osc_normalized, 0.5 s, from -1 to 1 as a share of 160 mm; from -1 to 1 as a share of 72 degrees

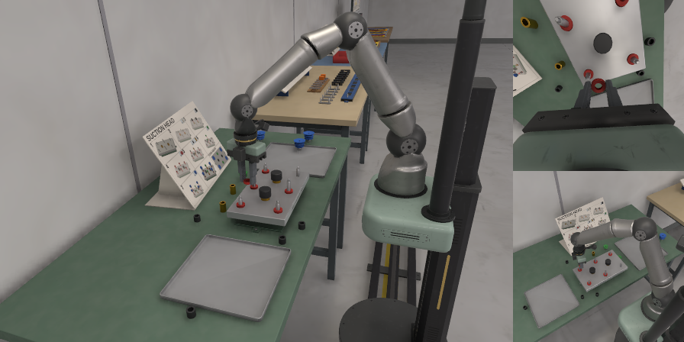R 479 241 160, 0 1 -100, -97 24 0, 27. Base. Camera 60 1218 700, 33 -84 -44, -94 -35 -5

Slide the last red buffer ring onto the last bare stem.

[-0.244, -0.688, -0.021, 0.000, 0.000, 0.000, 0.99, 0.000, 0.000, 0.000]
